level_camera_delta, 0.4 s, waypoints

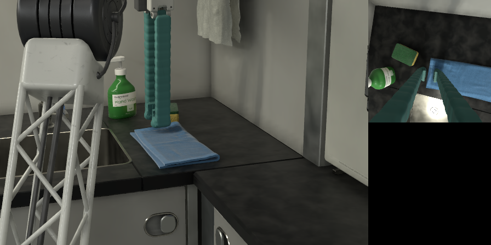R -71 392 1450, -3 99 14, 36 15 -92, 28. Camera 1527, 0 28 96, 100 2 0

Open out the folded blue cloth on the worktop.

R496478498496473496504
